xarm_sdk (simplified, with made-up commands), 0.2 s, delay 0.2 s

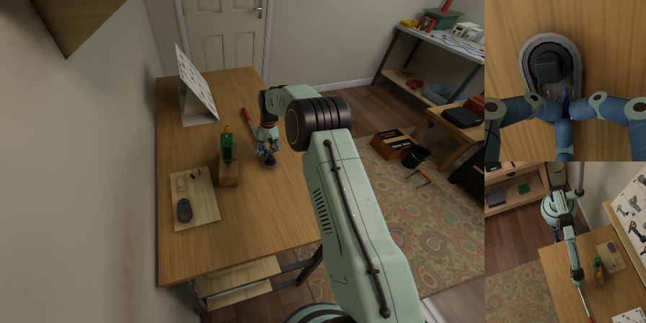R 643 -77 44, -1 0 -100, 59 81 0, 8, tips 0 -12 133, 11 7 133, -10 5 132. Base. Head -16 48. Camera 46 189 702, 64 -18 -74, -27 -96 0
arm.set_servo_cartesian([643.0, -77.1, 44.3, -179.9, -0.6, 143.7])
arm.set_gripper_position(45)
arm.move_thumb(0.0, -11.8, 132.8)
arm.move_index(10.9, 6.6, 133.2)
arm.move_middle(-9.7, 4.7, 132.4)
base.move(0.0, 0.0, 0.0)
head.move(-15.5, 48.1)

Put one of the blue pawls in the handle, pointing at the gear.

arm.set_servo_cartesian([643.1, -77.5, 34.9, -180.6, -0.8, 143.7])
arm.set_gripper_position(0)
arm.move_thumb(0.0, -10.0, 131.8)
arm.move_index(7.9, 3.4, 130.9)
arm.move_middle(-9.2, 4.1, 132.1)
